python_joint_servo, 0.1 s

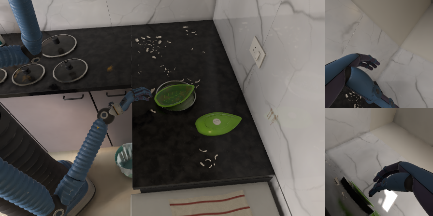R joints 1 21 -3 117 -53 -35 56, 719 -426 978, 81 -41 -41, 44 -5 90, 25, tips 15 29 144, 23 69 143, 7 68 144, -11 70 140. L joints 62 3 -28 117 4 -86 104, 727 -68 1509, 61 -77 -15, -79 -60 -14, 116, tips 15 27 139, 23 -111 142, 6 -111 142, -11 -112 137. Torso joints 460. Camera 195 -1000 1895, 45 40 -80, 64 -77 -2
right.servo_j([0.014, 0.368, -0.052, 2.038, -0.918, -0.608, 0.981])
right.gripper.move(0.025)
right.move_thumb(0.015, 0.029, 0.144)
right.move_index(0.023, 0.069, 0.143)
right.move_middle(0.007, 0.068, 0.144)
right.move_ring(-0.011, 0.070, 0.140)
left.servo_j([1.086, 0.050, -0.483, 2.045, 0.070, -1.501, 1.812])
left.gripper.move(0.116)
left.move_thumb(0.015, 0.027, 0.139)
left.move_index(0.023, -0.111, 0.142)
left.move_middle(0.006, -0.111, 0.142)
left.move_ring(-0.011, -0.112, 0.137)
torso.move(0.460)

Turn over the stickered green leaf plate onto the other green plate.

right.servo_j([0.050, 0.439, -0.059, 2.104, -0.658, -0.798, 0.854])
right.move_middle(0.007, 0.069, 0.143)
right.move_ring(-0.011, 0.071, 0.138)
